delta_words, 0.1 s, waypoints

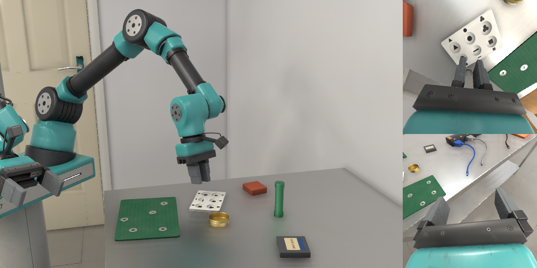R -352 385 892, 80 35 -49, -45 -18 -87, 94. L -10 467 1155, 16 97 -20, -79 0 -61, 18. Camera 1375, 0 28 96, 100 2 0

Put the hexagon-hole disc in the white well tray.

R right 0 L right 21 down 8 away 7 ccw 1 close 2
